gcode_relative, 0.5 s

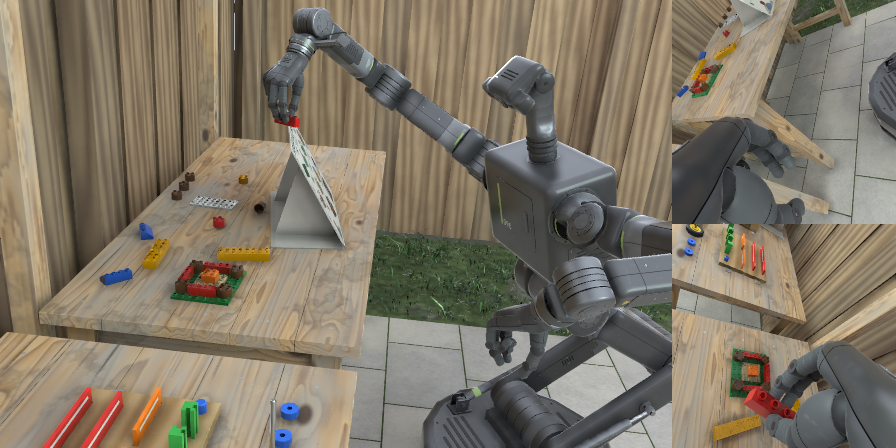R 626 -231 361, -1 0 -100, 79 62 -1, 10, tips 16 33 124, 24 59 125, 7 58 125, -10 43 56, -22 42 50. L 387 438 106, 0 0 -100, -26 96 0, 28, tips 15 -25 124, 24 -68 125, 6 -68 125, -10 -40 66, -21 -39 60. Base. Camera 977 1237 724, -29 -88 -38, -96 29 6

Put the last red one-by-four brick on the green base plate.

T1 G91 G1 X39.0 Y44.0 Z-20.3 A-0.1 B0.0 C-19.4 S0.0
T2 G91 G1 X0.0 Y0.0 Z0.0 A0.0 B0.0 C0.0 S27.9
